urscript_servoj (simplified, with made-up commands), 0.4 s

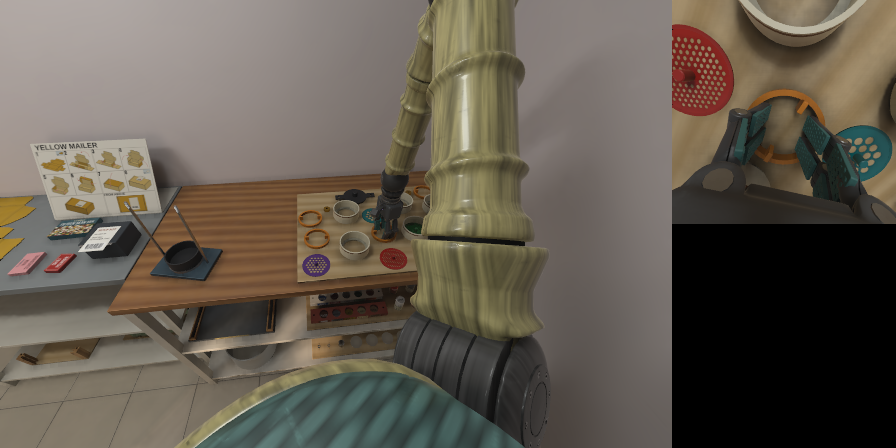R joints 146 33 -37 117 -5 -17 68, 456 -648 29, 0 0 -100, 93 -37 0, 53. Torso joints 674. Base. Head -44 43. Camera 110 -58 677, 53 -51 -68, -69 -72 0
servoj([2.5546, 0.5780, -0.6494, 2.0420, -0.0841, -0.3044, 1.1932])
rq_move(134)
set_torso([0.674])
set_base([0.000, 0.000, 0.0000])
set_head([-0.7666, 0.7506])

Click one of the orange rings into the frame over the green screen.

servoj([2.5530, 0.5752, -0.6462, 2.0408, -0.0822, -0.3063, 1.1951])
rq_move(133)
set_base([0.000, 0.000, 0.0001])
